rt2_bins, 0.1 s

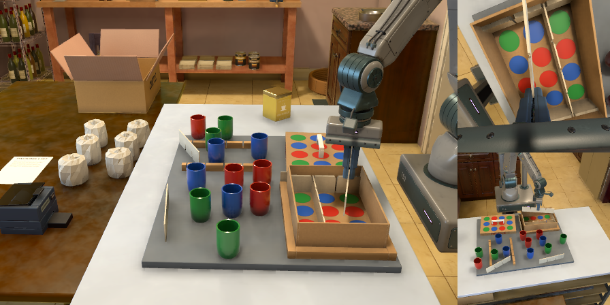R 384 183 140, -1 0 -100, 97 -24 0, 2. Base. Camera 613 1116 632, 3 -90 -43, -100 -4 0

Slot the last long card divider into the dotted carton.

0 128 128 125 128 128 128 248 128 128 128
